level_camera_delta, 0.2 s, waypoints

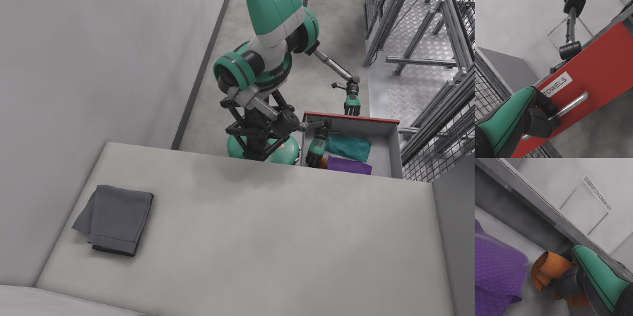R 306 1234 636, -17 85 -49, -28 -52 -81, 5, tips 12 38 123, 21 57 126, 4 59 126, -13 53 122, -28 52 109. L 513 1228 918, -13 77 -63, 16 64 75, 0, tips 16 -39 124, 22 -52 125, 5 -51 125, -14 -53 122, -28 -54 110. Base. Camera 1950, -7 87 49, 100 8 0

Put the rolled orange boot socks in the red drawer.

R500505500500500500495t508535482i498478490m500488494r501494497l500500500 L502496500500499502501t503465481i499510496m500501499r501504498l502508497 B500500500
